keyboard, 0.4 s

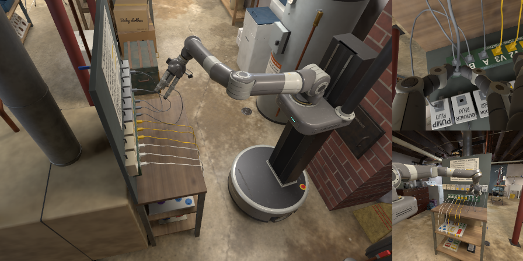R -156 910 1072, -60 77 -21, 1 -26 -97, 8, tips 0 -18 175, 30 100 174, 0 13 178, -30 94 176. Base. Camera 1919, 3 77 63, 100 -3 0

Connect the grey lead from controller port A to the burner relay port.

> a68 r7 w2 i8 q11 j7 x8
